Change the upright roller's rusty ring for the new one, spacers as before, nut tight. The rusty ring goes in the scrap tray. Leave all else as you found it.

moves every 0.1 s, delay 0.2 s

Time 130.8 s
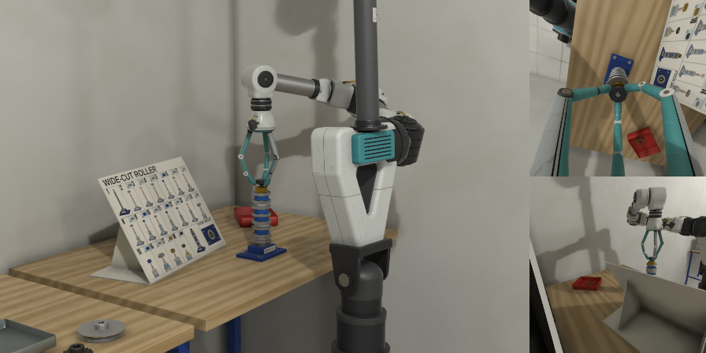C510 R495595782500600500448500585027t500481699i518510699m482510700e573540821

R500499499501572500500t500512496i484494495m515492495
R500499499501572500500t500514496i482493494m517491494
R500499499501571500500t500512496i484494495m515492495e505491498
R500498499500571500500t500513496i482493494m517490494
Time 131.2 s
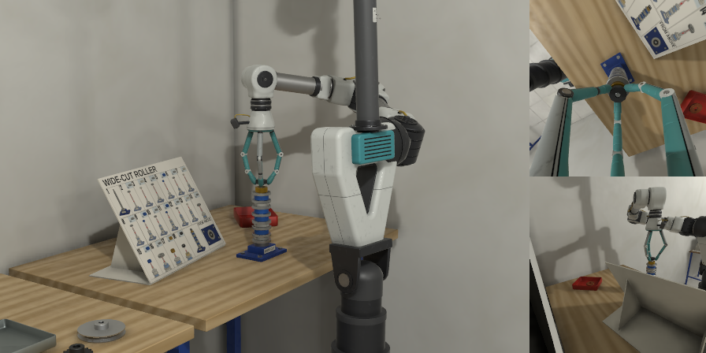C510 R495595782500600500527500596028t500480699i518510699m482510700e573537820

R500498499500571501500t500514495i482492493m518490493
R500499499500571500500e507490498
R501499499501571500500t500512496i483493494m516491494
R501498499500572500500t500513496i481492494m518489493
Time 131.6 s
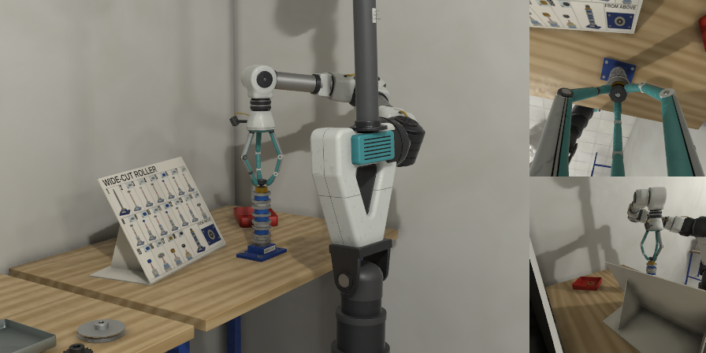C510 R495595782500600500589500546027t500481699i518510699m482510700e575533819

R501498499500572500500
R501498499500572500500m518490493e505490497
R501498498501571500500t500511497i484494495m515492495
R501498498501571500500t500510497i486495496m514493495
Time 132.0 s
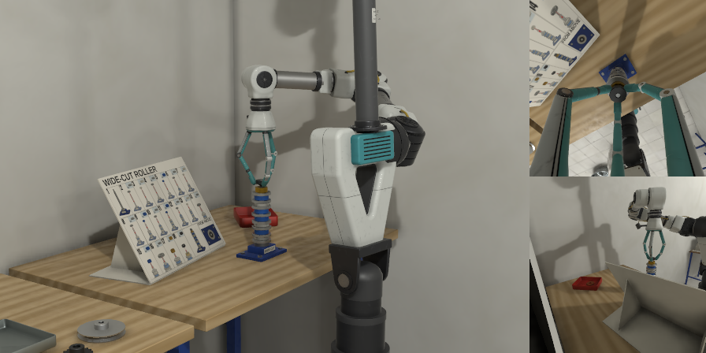C510 R495595782500600499594500466027t500481699i518510699m482510699e576530818

R500499498500571500500t500511497i485494495m516492494e505488496
R500499498500571500500t500510497i486495495m514493495
R500498498500571500500t500509498i487495496m513493496
R500498498500571500500
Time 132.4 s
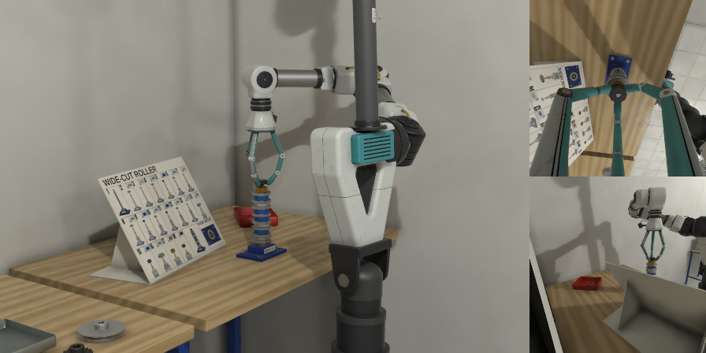C510 R495596782500600500539500408027t500481699i518510699m482510699e577525817

R500499498500572500500i486495496e505487495
R500498498500572500500
R500498498501568500500
R500499498500548500500
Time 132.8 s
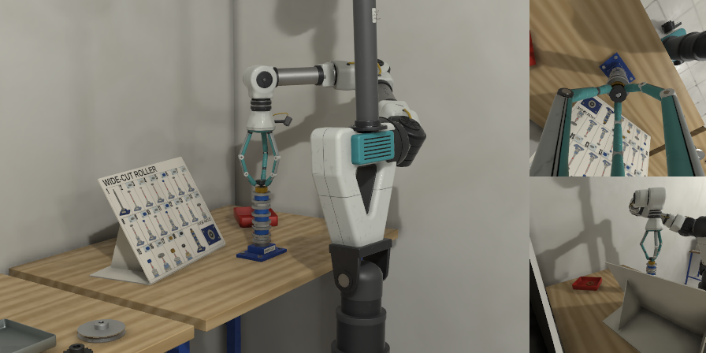C510 R495596782500600500460500409028t500481699i518510699m482511699e578521815

R500499498500526500500
R500498498500510500500
hold
hold
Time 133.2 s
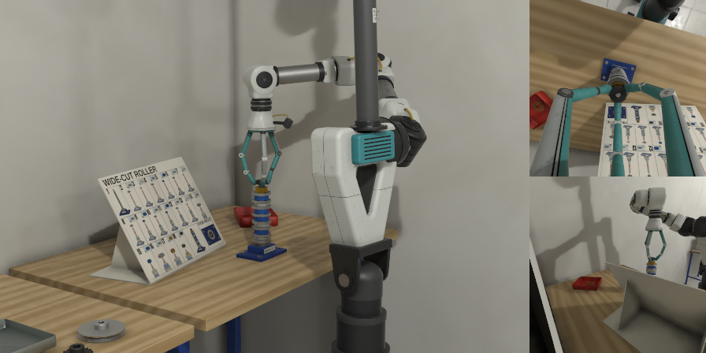C510 R495596782500600500419500441028t500481699i518510699m482511699e578519814

hold
R500499498500498500500t500505499i493498498m507496498
R500499498500493500500t500499500i500500501m501500500
R499499498500474500500i501500500m499501500
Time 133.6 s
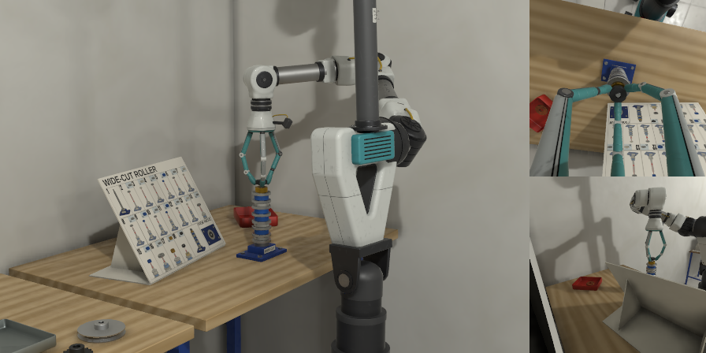C510 R495596782500600500419500442028t500480699i518510699m482511700e578519814

R499499498500454500500t500499500i501501500m499501500
R500499499500438500500t500499500i502501500m499501500e502513506
R500499499500432500500t500498500i503502500m498501500
R500498498500430500500
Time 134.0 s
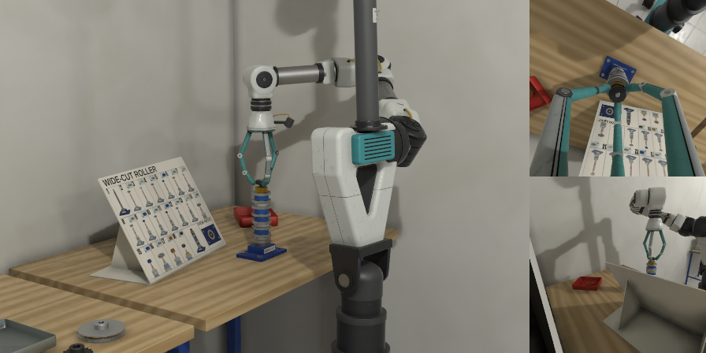C510 R495596782500600500450500413033t500478700i520512700m480512700e577521815

R500499498501429500500t500498500
R500499498501429500500e500513505
R500499498500429500500t500499500
R500499498500429500500
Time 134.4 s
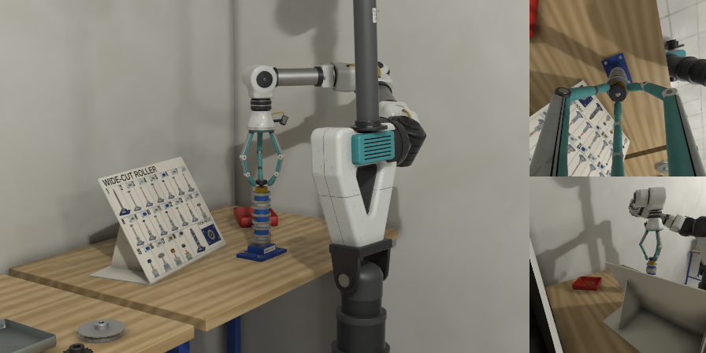C510 R495596782500600500529500404037t500475700i522513700m478512700e576526817

R500499499500428500500e499513504
R500499499500428500500
R500499498500429500500
R500499498500429500500e501512504
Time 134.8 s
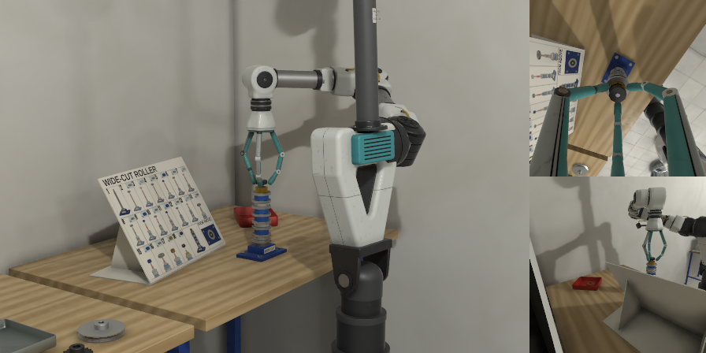C510 R495595782500600500590500456037t500475700i522513700m478512700e576530818

R500499499500429500500
R500498498500429500500
R500499498500429500500e500510503
R500499498500429500500
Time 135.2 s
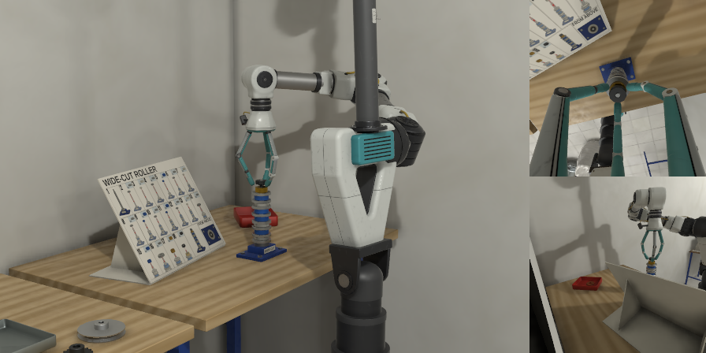C510 R495595782500600500593500536037t500475700i522513700m478512700e575533819

R500499498500429500500
R500499498500429500500
R500499499500428500500e499511502
R500499499500428500500
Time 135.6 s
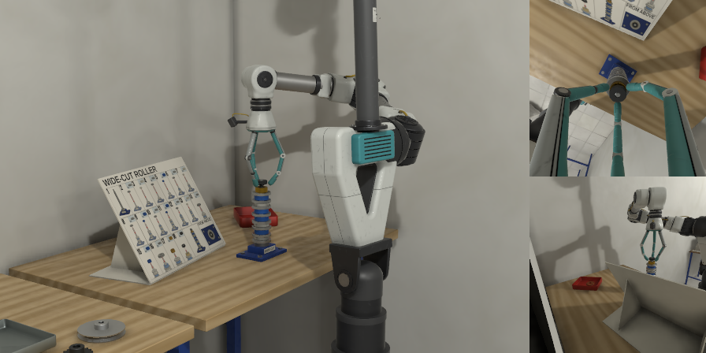C510 R495595782500600500538500593037t500475700i522513700m478512700e574537820

R500499499500429500500
R500499498500429500500e499511502
R500499498500429500500
R500499498500429500500e500507501
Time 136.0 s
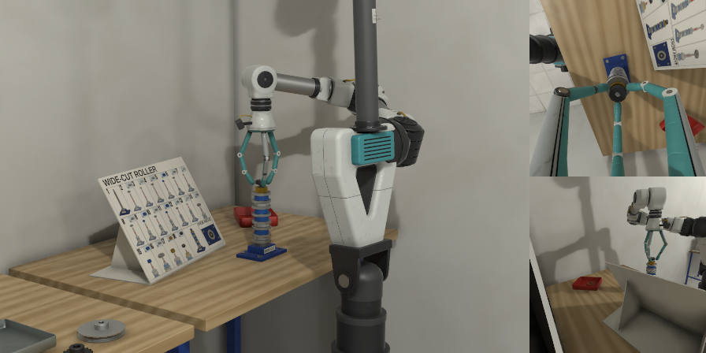C510 R495595782500600500458500591037t500475700i522513700m478512700e573540821

R500499498500429500500
R500499498500429500500
R500499498500432500500
R500499499500451500500
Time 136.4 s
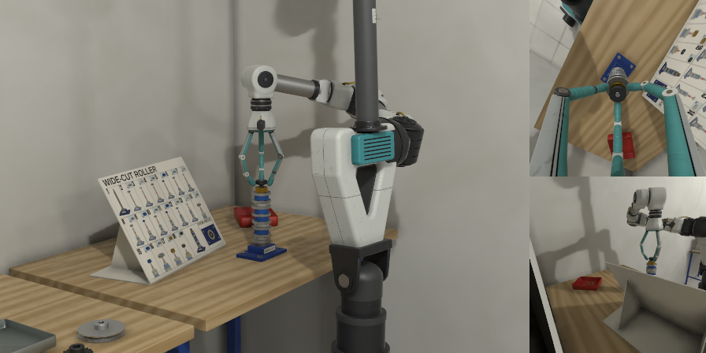C510 R495595782500600500405500531037t500475700i522513700m478512700e572542821

hold
R500499498
hold
hold
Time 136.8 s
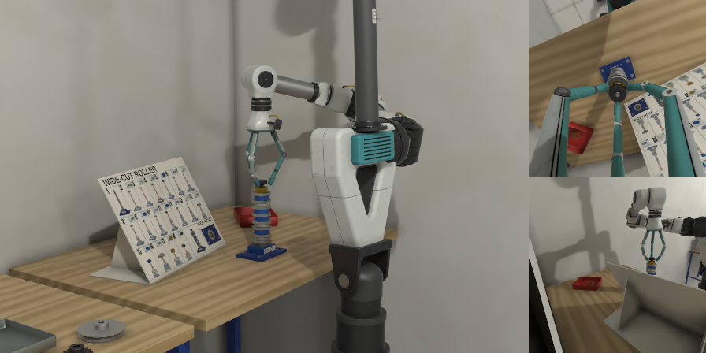C510 R495595782500600499401500489037t500475700i522513700m478512700e571545821

hold
Rt500506500i496497500m505497500
R500499498501501500500
R500499498501502500500t500506500i496497500m505497500
R500499498501506500500t500500499i495498500m500500499
